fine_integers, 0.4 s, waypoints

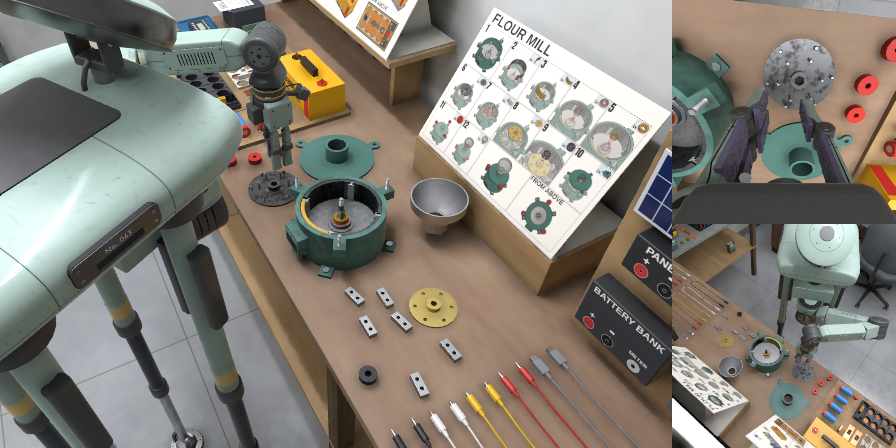R 491 6 917, 0 -1 -100, 42 91 0, 33. Base. Camera -224 -598 1651, 59 38 -71, 53 -85 0
49138,580,91738,6792,30645,-81,3328,0,0,0

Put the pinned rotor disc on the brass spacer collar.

49725,2893,85827,5432,30899,5,3328,-2,-1,0
